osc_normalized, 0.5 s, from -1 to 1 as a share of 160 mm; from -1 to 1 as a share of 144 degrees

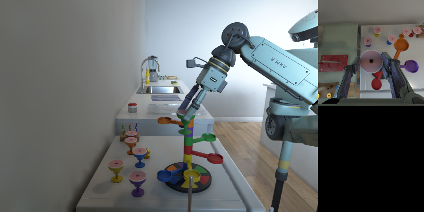R 639 155 1126, 51 -3 -86, -5 -100 0, 55. Base. Camera 732 730 1292, -1 -97 -25, -100 1 0

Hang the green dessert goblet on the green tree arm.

[-0.537, -0.470, -0.120, 0.001, -0.003, -0.125, 0.17, 0.000, 0.000, 0.000]
